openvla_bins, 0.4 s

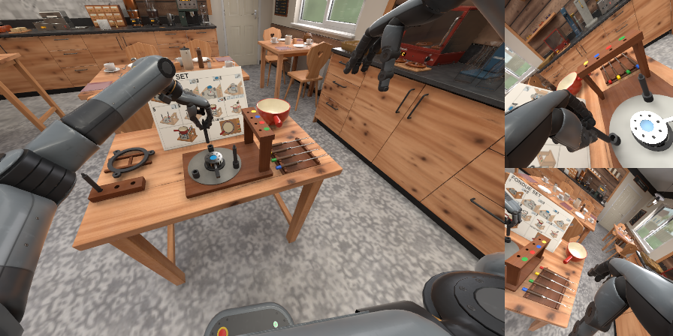R 260 -212 384, 0 70 71, -13 -71 70, 96, tips 17 -13 122, 29 106 123, 6 107 125, -18 107 121. L -184 -161 634, 2 69 72, -83 42 -38, 5, tips 17 -37 124, 25 -60 124, 6 -56 125, -14 -42 56. Base. Camera 1285, 0 -70 -71

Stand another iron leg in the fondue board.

128 128 128 128 128 128 255 128 128 128 128 128 128 128 128 128 128 128 128 134 138 132 130 128 128 0 128 128 128 128 128 128 128 128 128 128 128 128 128 128 128
